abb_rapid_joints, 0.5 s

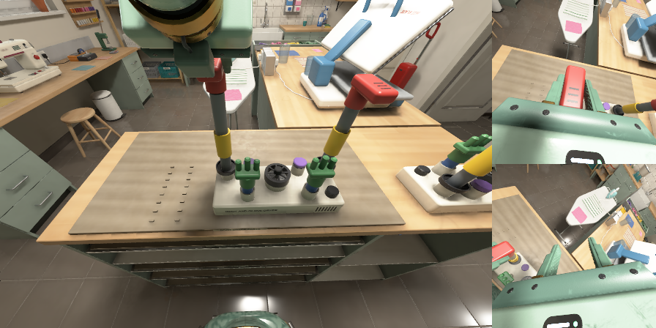R joints 131 19 -62 79 -142 116 132, 548 -60 512, 75 27 -61, 66 -43 62, 53. L joints 140 22 -86 120 -140 116 -122, 453 41 354, 81 0 -59, 0 -100 -1, 36. Torso joints 294. Base. Camera 164 -3 430, 69 -2 -72, -3 -100 0
T_ROB_R: MoveAbsJ [130.7,19.3,-61.5,79.3,-141.6,115.6,131.8], vmax, fine, tool0;
T_ROB_R: g_MoveTo 52.9;
T_ROB_L: MoveAbsJ [140.2,21.7,-86.5,119.5,-139.9,116.3,-122.3], vmax, fine, tool0;
T_ROB_L: g_MoveTo 36.2;
Set_torso [293.5];
Set_base [0.0,0.0,0.0];

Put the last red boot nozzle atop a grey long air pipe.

T_ROB_R: MoveAbsJ [130.7,19.3,-61.5,79.4,-141.6,115.6,131.8], vmax, fine, tool0;
T_ROB_L: MoveAbsJ [137.4,21.4,-88.3,123.3,-143.2,116.1,-118.1], vmax, fine, tool0;
T_ROB_L: g_MoveTo 30.2;
Set_base [-0.1,0.1,0.0];
